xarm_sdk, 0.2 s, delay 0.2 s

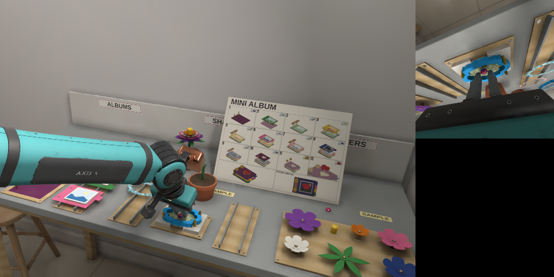R 417 -232 49, 46 -11 -88, 31 95 5, 15. Camera -315 -360 595, 91 8 -40, 11 -99 5
arm.set_servo_cartesian([416.9, -232.2, 48.9, 176.8, 28.1, 160.2])
arm.set_gripper_position(118)

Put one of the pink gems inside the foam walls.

arm.set_servo_cartesian([418.1, -232.1, 40.7, 176.8, 28.1, 160.3])
arm.set_gripper_position(172)
